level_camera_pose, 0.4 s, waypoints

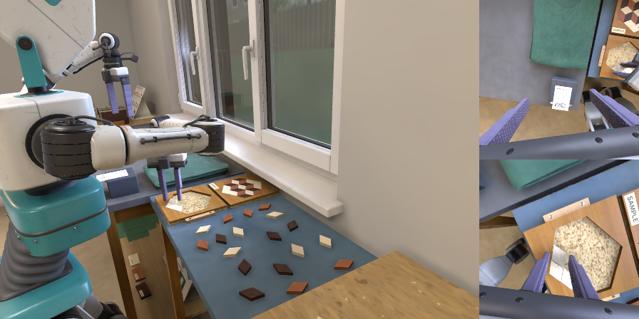R -270 469 995, 0 100 0, 100 0 -5, 40. L -472 189 1204, 0 100 0, 69 0 -72, 128. Base. Camera 505, -2 33 94, 100 6 0
R433617499500600500600500495040 L382547551500600500569500428128 B500500500

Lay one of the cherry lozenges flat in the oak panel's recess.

R465613479500600500600500505040
